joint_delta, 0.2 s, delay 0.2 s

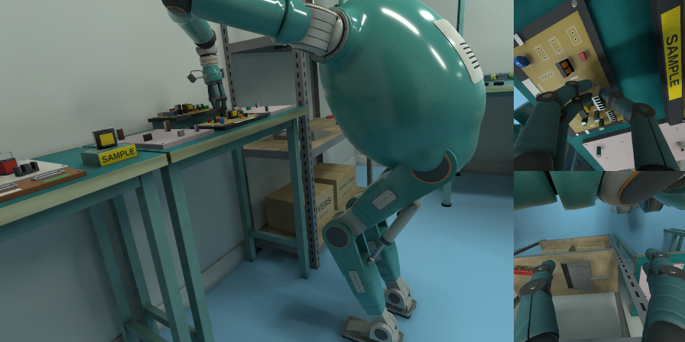R joints 53 110 40 136 -31 113 167, 220 -282 1036, 1 -1 -100, 0 100 -1, 126, tips 0 -75 146, 12 74 147, -12 74 147. L joints 139 81 -106 115 -72 75 32, 473 229 847, -3 -2 -100, 91 -41 -2, 9, tips 0 10 146, 12 -18 146, -12 -14 148. Torso joints 331. Base. Camera -321 1001 949, 62 -73 -29, -78 -61 -12

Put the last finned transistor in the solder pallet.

R500499500500500500500500 L493488501477516513475491t500492497i500500500m500511496 B500500500
